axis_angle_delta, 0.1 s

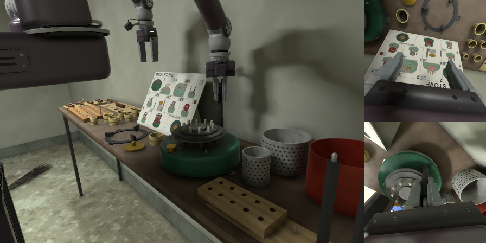R 543 -66 198, 0 0 -100, 75 -66 0, 15. L 478 296 338, 0 0 -100, 0 100 0, 94. Base. Camera -36 -625 352, 57 77 -28, 80 -60 -6

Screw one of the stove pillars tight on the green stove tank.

right position: 0.0 0.0 0.0; rotation: -0.03 0.06 -1.00 1.0; gripper: 2.6
left position: 0.0 0.0 0.0
base: 0.0 0.0 0.0
